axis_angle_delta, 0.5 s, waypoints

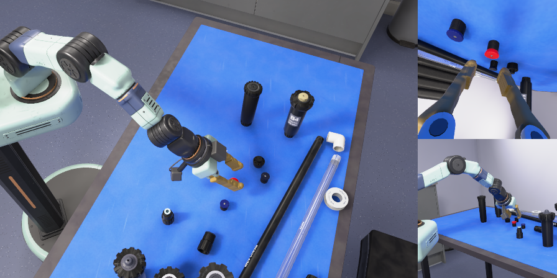R 415 -379 59, 62 -32 -72, 45 89 0, 37. Camera 149 -726 828, 27 50 -82, 91 -42 5

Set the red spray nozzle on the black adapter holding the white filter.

position: 0.0 0.0 -3.3; rotation: -0.24 0.29 -0.93 0.1
